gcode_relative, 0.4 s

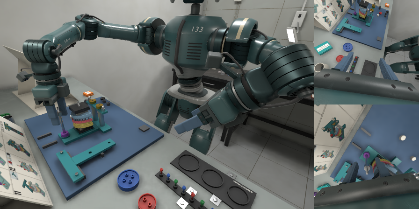R 584 -182 960, 0 0 -100, -74 -67 0, 50. L 449 216 1042, 0 -70 -71, -100 0 0, 76. Base. Camera 759 342 1249, -72 -52 -46, -60 80 3

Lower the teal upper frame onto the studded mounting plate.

T1 G91 G1 X0.1 Y0.0 Z13.0 A0.0 B0.0 C0.0 S51.9
